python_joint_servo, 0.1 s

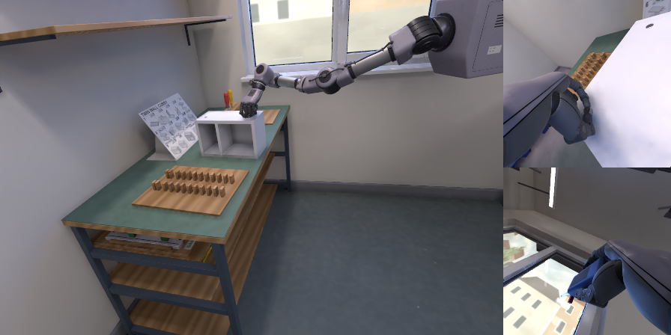R joints 54 4 137 7 -55 -13, 487 -268 1567, 98 -7 17, -15 23 96, 36, tips 15 22 124, 23 72 125, 5 73 125, -13 73 122, -33 69 109. L joints 42 49 41 -6 -92 86, 376 815 1000, -3 4 -100, 55 -83 -5, 2, tips 15 -33 108, 22 -57 109, 5 -45 65, -12 -42 57, -28 -39 52. Torso joints 479. Base. Camera -907 1027 1417, 87 -13 -47, -20 -97 -11
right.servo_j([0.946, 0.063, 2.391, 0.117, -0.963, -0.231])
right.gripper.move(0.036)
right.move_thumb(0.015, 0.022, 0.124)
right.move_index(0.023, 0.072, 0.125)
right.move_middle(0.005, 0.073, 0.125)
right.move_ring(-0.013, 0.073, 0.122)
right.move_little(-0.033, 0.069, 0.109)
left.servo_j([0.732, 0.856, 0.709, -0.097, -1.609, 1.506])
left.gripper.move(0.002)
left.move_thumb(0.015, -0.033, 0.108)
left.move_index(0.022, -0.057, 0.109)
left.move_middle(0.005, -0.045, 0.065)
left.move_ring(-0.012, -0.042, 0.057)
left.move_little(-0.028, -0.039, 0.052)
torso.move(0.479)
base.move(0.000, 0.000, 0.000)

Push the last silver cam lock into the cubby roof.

right.servo_j([0.947, 0.066, 2.389, 0.119, -0.962, -0.232])
right.gripper.move(0.021)
right.move_thumb(0.019, 0.061, 0.108)
right.move_index(0.022, 0.050, 0.119)
right.move_middle(0.005, 0.064, 0.122)
right.move_ring(-0.013, 0.066, 0.120)
right.move_little(-0.033, 0.070, 0.109)
left.servo_j([0.733, 0.855, 0.707, -0.098, -1.608, 1.506])
left.gripper.move(0.006)
left.move_thumb(0.015, -0.029, 0.108)
left.move_index(0.022, -0.061, 0.110)
left.move_middle(0.005, -0.045, 0.064)
left.move_ring(-0.012, -0.043, 0.057)
left.move_little(-0.027, -0.038, 0.053)
